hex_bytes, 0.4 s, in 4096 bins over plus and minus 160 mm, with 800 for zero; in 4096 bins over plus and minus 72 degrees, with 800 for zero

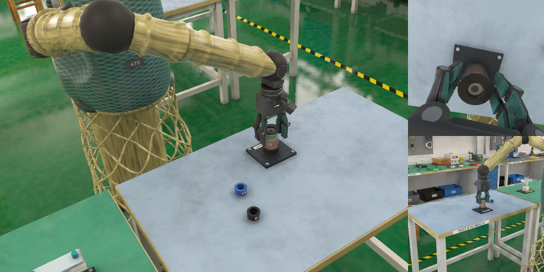R 135 776 1053, -1 100 0, -91 -1 -42, 62. Base. Camera 852, -6 59 81, 100 9 0

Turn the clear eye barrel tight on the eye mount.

7F97E87F98027F834B712800800800
